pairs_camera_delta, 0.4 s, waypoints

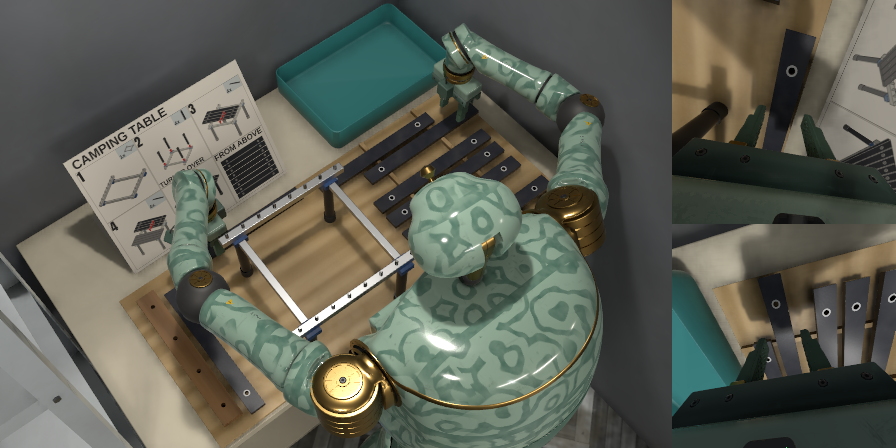R 270 -267 1846, 3 51 86, 61 67 -42, 46. L -271 37 1741, 4 50 86, -61 -67 42, 51. Base. Camera 1557, -3 -50 -86

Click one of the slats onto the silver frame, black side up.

R: position x=+0 y=+0 z=+0 | L: position x=+0 y=+9 z=+16 rotation rx=+0.1 ry=-0.1 rz=+0.0
